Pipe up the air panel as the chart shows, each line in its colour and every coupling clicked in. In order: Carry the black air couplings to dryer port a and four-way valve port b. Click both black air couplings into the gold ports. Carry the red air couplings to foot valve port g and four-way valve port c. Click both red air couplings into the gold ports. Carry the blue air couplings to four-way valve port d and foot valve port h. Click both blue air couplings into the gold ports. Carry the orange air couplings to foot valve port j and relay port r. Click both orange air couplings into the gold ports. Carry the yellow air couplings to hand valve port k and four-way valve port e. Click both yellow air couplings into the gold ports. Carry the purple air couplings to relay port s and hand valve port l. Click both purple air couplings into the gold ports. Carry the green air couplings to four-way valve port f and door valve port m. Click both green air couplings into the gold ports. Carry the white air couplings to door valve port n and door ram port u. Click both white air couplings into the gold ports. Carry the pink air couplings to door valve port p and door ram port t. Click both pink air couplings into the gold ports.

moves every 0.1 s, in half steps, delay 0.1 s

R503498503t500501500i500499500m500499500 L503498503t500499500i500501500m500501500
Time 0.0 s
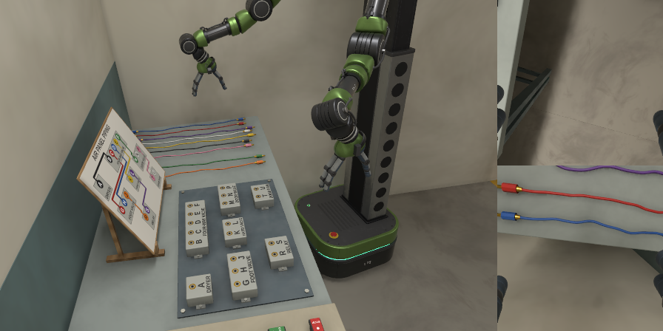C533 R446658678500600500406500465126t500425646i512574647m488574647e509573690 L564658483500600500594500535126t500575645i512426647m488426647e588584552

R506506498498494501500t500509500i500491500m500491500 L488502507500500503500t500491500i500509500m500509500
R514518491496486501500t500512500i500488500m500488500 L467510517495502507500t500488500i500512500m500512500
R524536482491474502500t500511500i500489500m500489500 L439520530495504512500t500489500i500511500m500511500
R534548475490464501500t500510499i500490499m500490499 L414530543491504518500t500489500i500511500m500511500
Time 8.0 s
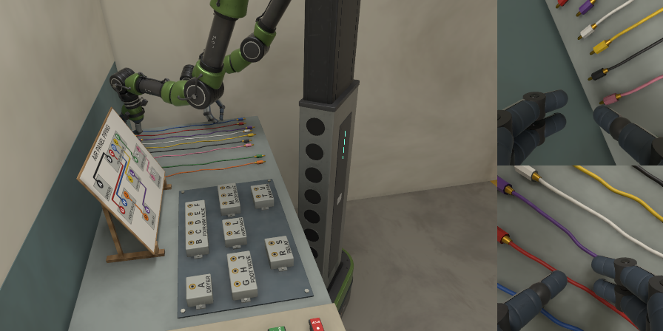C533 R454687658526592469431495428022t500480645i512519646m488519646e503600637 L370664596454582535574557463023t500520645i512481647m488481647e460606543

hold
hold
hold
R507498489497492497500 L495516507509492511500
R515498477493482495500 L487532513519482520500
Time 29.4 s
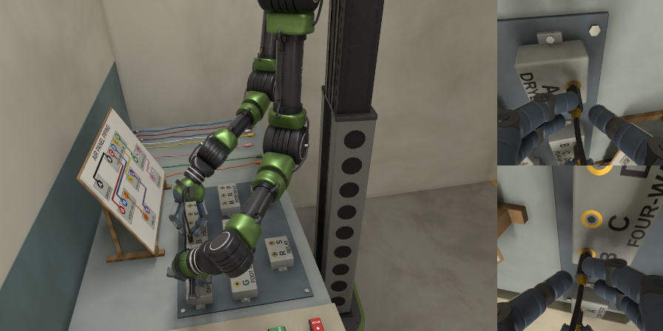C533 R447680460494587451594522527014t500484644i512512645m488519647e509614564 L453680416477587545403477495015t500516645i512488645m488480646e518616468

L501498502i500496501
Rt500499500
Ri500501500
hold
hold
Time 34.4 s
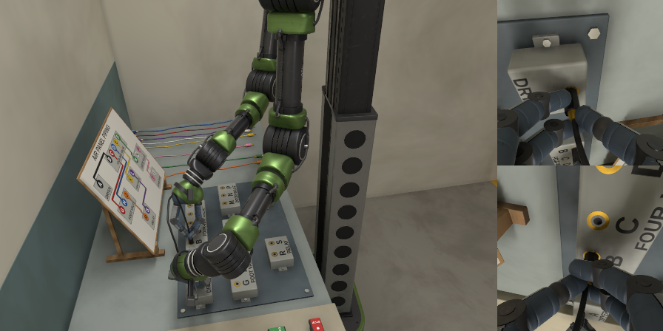C533 R445682459493587451594523527000t500498641i512499643m488506646e508613562 L452682416478587544402478495000t500504641i512484648m488498644e518616467

hold
R501496502i500485491m500476486 L501506507t500476485m500519489
R504494502t500514491i500493495m500484490 L503496503t500485491i500524489m500511493
R504492502t500497500i500508501m500500497 L503492503t500502500i500509496m500495500
R505492503t500484504i500518504m500512500 Lt500515504i500499499m500484502
Rt500481504i500519504m500513500 L505494503t500517504i500497498m500483502
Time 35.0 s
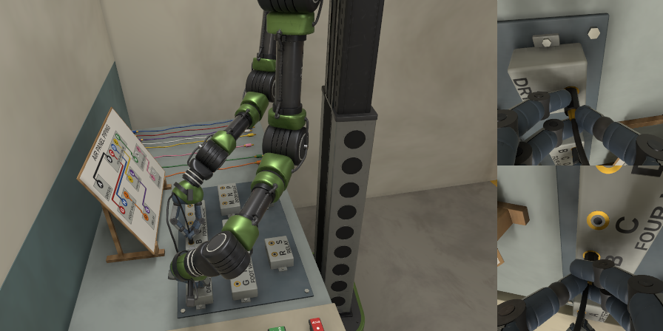C533 R445682459493587451594522527000t500497641i512500643m488506646e508613562 L452682416479587544402479495000t500504642i512483648m488497644e518617468

R508494504i500521505m500512500 Lt500516504m500482503
R511496504t500493501i500520505m500509500 L507498505t500507501i500498499m500489501
Ri500515503m500503500 L507498502t500502500i500499500m500497500
R503492510i500502500m500499500 L506492492t500499500m500502500
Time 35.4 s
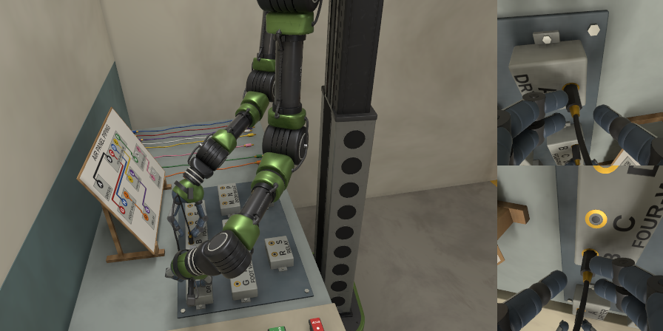C533 R446681459493587451594522527024t500479645i512520647m488521646e508613563 L452681417478587545403478495024t500521646i512481646m488479647e518616468

R504484523i500496499 L510482481
R506474545 L512466464
R507466562502500499500 L510450455496502501500
R505470566507504496500 L495438457484508500500
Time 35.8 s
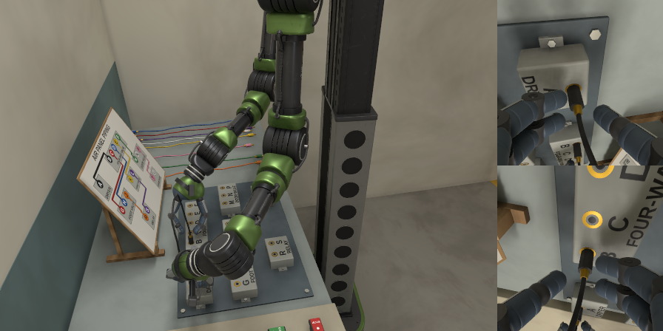C533 R446679460493587451594522527025t500479645i512522647m488520646e510614566 L453680415478587545403478495023t500520646i512480646m488480647e518616467

R503480563515506496500 L476434465473516499500
R499490555520510493500 L456430479465522498500
R498498554523510494500 L443428488459526498500
R495500554523510494500 L436424496457526499500
